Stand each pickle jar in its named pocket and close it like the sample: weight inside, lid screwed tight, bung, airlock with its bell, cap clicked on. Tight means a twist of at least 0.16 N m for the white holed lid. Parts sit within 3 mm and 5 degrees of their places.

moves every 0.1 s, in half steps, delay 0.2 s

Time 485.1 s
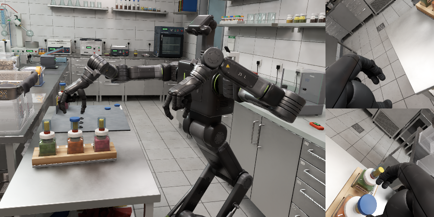C515 R409585553499600498406498467059t515510624i524583625m507584626r490540566l478539559e445558638 L517568494500600499595500532037t515479625i524427625m507427625r490460566l479461559e610555494

hold
hold
hold
hold
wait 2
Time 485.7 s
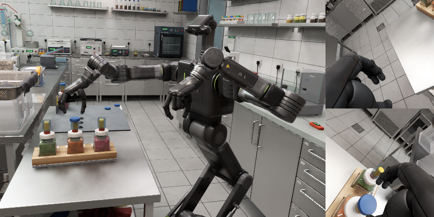C515 R409585553499600498406498467059t515510624i524583625m507584626r490540566l478539559e445558638 L517568494500600499595500532037t515479625i524427625m507427625r490460566l479461559e610555494

hold
hold
hold
hold
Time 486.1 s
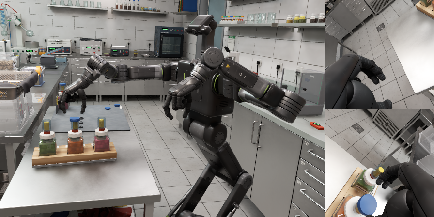C515 R409585553499600498406498467059t515510624i524583625m507584626r490540566l478539559e445558638 L517568494500600499595500532037t515479625i524427625m507427625r490460566l479461559e610555494

hold
hold
hold
hold
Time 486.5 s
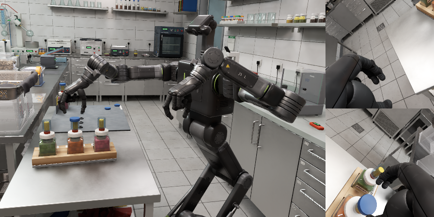C515 R409585553499600498406498467059t515510624i524583625m507584626r490540566l478539559e445558638 L517568494500600499595500532037t515479625i524427625m507427625r490460566l479461559e610555494

hold
hold
hold
hold
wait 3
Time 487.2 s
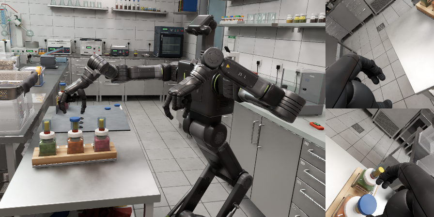C515 R409585553499600498406498467059t515510624i524583625m507584626r490540566l478539559e445558638 L517568494500600499595500532037t515479625i524427625m507427625r490460566l479461559e610555494

hold
hold
hold
hold
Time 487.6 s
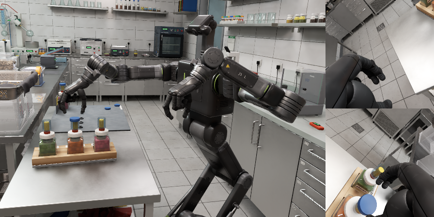C515 R409585553499600498406498467059t515510624i524583625m507584626r490540566l478539559e445558638 L517568494500600499595500532037t515479625i524427625m507427625r490460566l479461559e610555494

hold
hold
hold
hold
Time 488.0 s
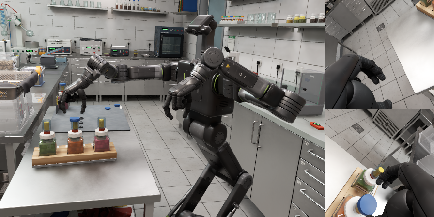C515 R409585553499600498406498467059t515510624i524583625m507584626r490540566l478539559e445558638 L517568494500600499595500532037t515479625i524427625m507427625r490460566l479461559e610555494

hold
hold
hold
hold
